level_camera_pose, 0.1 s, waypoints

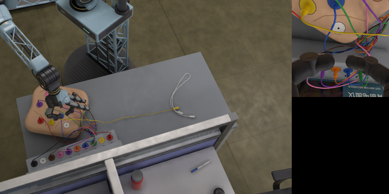R -323 1626 758, 16 95 -28, 88 -1 48, 16, tips 0 -21 158, 30 125 157, 0 19 160, -30 122 159. Base. Camera 1811, 5 88 48, 100 -6 0
R419907439516595472588499548016t500500500i500500500m500500500r500500500 B500500500

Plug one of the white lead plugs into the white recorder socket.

R455907444507600495595492469017r500502498
